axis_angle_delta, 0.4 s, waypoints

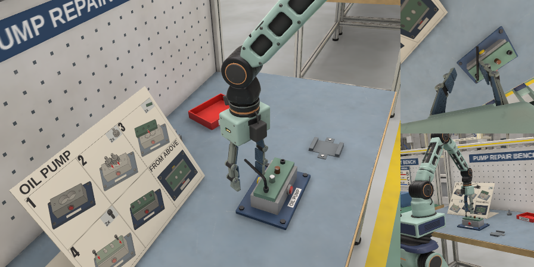R 487 20 106, 0 0 -100, -40 -92 0, 66. Base. Camera 194 620 702, 47 -68 -57, -86 -50 -11

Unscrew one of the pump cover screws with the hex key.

position: 1.4 -1.2 0.2; rotation: -0.35 -0.93 -0.07 6.7; gripper: 1.3
base: 0.0 0.0 0.0
